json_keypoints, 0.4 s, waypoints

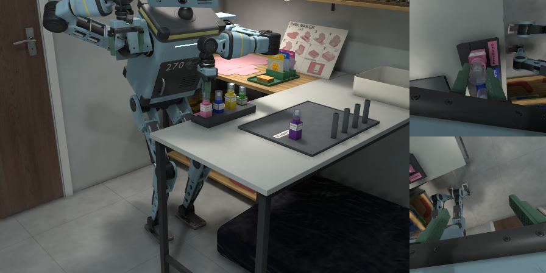R 268 -360 338, 0 0 -100, 0 -100 0, 110. L 377 -57 131, 5 -6 -100, -96 27 -7, 29. Base. Camera 1903 -1112 736, -76 52 -40, 57 82 0
{"right": {"points": [267.9, -359.8, 458.5, 268.2, -294.7, 338.5, 268.1, -424.7, 338.5]}, "left": {"points": [370.5, -49.9, 251.0, 353.1, -50.2, 129.8, 400.4, -63.4, 133.0]}, "base": [0.0, 0.0, 0.000]}

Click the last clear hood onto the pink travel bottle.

{"right": {"points": [268.0, -359.9, 458.4, 268.3, -294.9, 338.4, 268.2, -424.9, 338.4]}, "left": {"points": [377.0, -55.8, 249.2, 362.1, -45.6, 128.9, 394.2, -69.8, 129.6]}}
